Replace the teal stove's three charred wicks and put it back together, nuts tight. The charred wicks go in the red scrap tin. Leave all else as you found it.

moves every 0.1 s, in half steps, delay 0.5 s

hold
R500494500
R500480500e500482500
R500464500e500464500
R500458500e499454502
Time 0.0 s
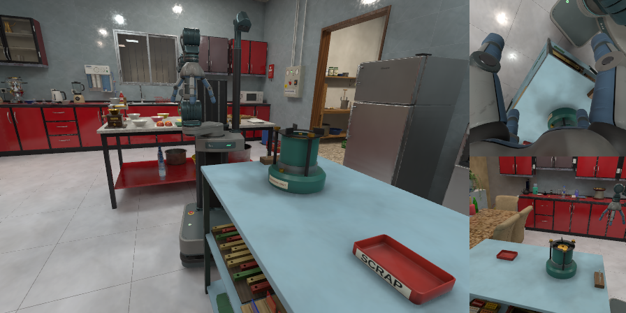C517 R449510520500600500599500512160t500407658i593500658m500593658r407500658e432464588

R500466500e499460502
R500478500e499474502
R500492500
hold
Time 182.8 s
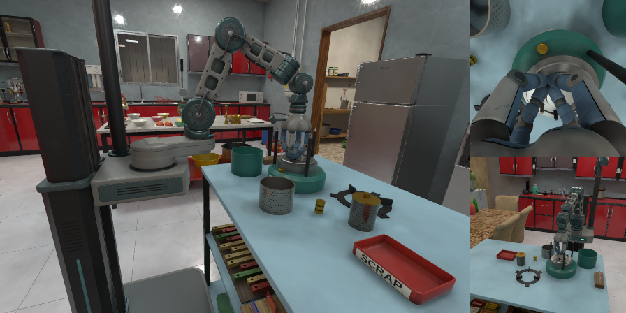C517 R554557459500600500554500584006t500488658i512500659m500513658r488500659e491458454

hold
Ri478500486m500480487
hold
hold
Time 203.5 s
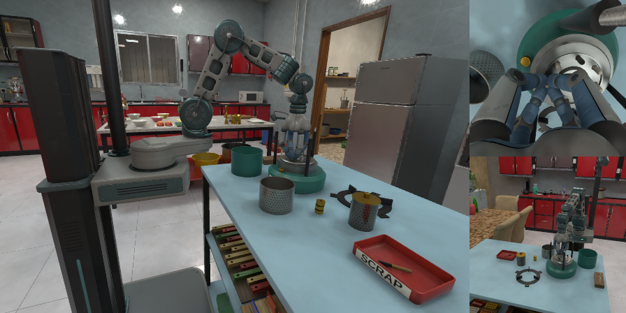C517 R555557459500600500599500513009t500485657i513500658m500513657r486500658e491459457

Rm500501500
Rt500499500
hold
R500498500
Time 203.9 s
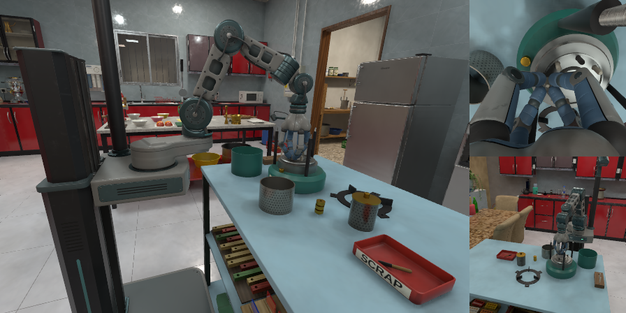C517 R555557459500600500599500513014t500483657i516500657m500516657r483500658e491459457

R500490500
R500480500
R499460502500498500500
R500444504500496500500
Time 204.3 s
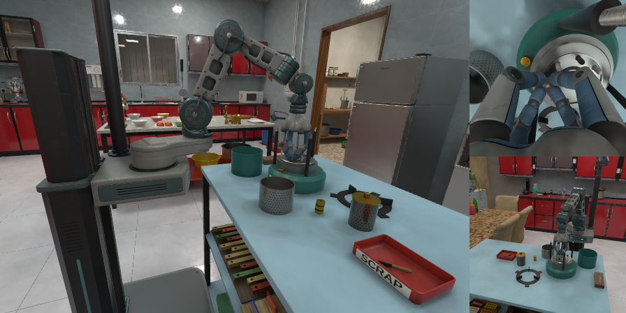C517 R555557459500600500599500513015t500483657i517500657m500517657r483500658e491459457

R500438515500488500500
R500438529500480500500
R500434544499470502500
R499430552499462502500
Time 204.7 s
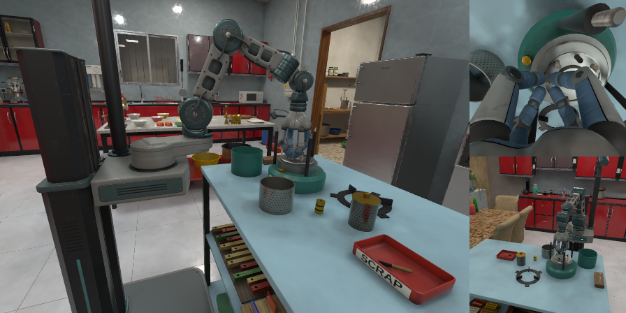C517 R554553460500600500599500514016t500482657i517500657m500517657r483500658e489458456

R499434550500462500500
R500444544500468500500
R499460530500478500500
R500478520500486500500
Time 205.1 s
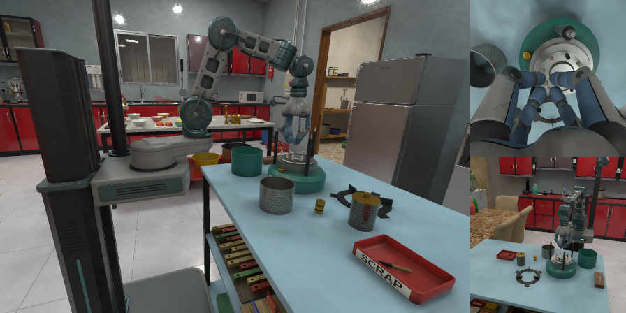C517 R554539465500600500596500527016t500482657i517500657m500517657r483500658e485456458

R501490507
R501496503
hold
hold
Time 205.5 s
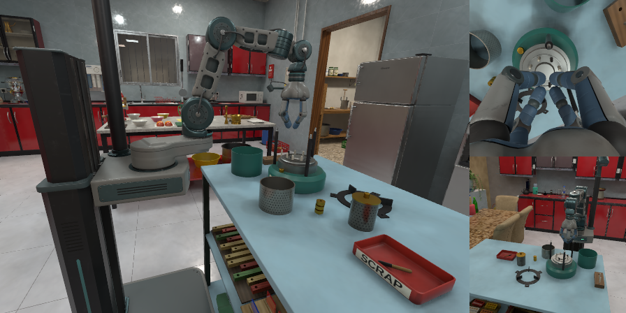C517 R554528474500600500588500548016t500482657i517500657m500517657r483500658e483456460

R498512499
R499526497
R500550500
R500572500
R500590500
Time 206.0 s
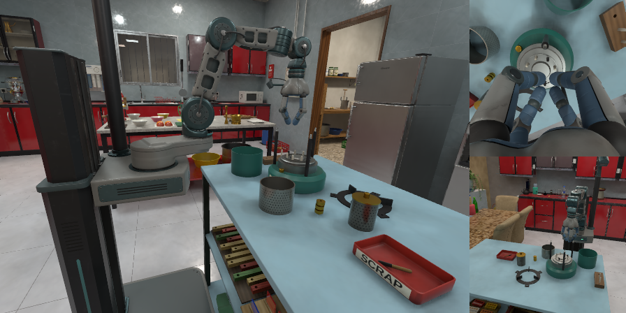C517 R554526475500600500586500550016t500482657i517500657m500517657r483500658e484456460

R501598498
R500586500
R498566499
R498542499
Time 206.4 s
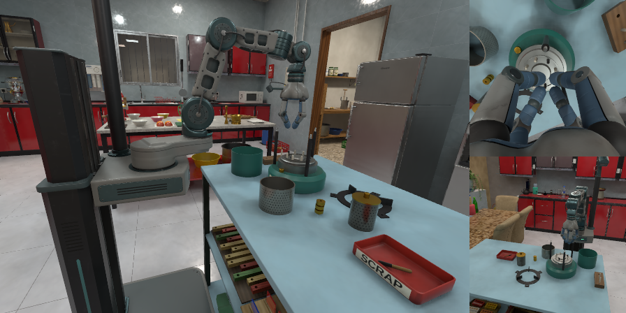C517 R554534475500600500586500550016t500482657i517500657m500517657r483500658e485457460

R500526500
R500512500
R500504500500498500500
hold
